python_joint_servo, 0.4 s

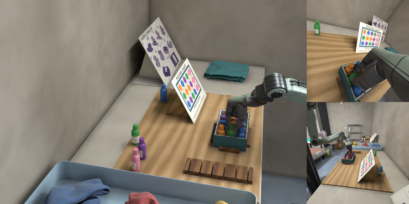R joints 6 -11 122 -37 -93 75, 429 -162 113, 15 -3 -99, 5 -100 4, 4, tips 20 41 149, 21 75 150, 8 54 76, -13 52 67. Torso joints 718. Base. Camera 1234 937 908, -35 -82 -46, -92 39 0
arm.servo_j([0.113, -0.198, 2.132, -0.651, -1.631, 1.308])
arm.gripper.move(0.004)
arm.move_thumb(0.020, 0.041, 0.149)
arm.move_index(0.021, 0.075, 0.150)
arm.move_middle(0.008, 0.054, 0.076)
arm.move_ring(-0.013, 0.052, 0.067)
torso.move(0.718)
base.move(0.000, 0.000, 0.000)

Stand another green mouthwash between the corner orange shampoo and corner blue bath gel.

arm.servo_j([0.114, -0.203, 2.109, -0.650, -1.606, 1.327])
arm.gripper.move(0.007)
arm.move_thumb(0.020, 0.040, 0.149)
arm.move_index(0.021, 0.076, 0.150)
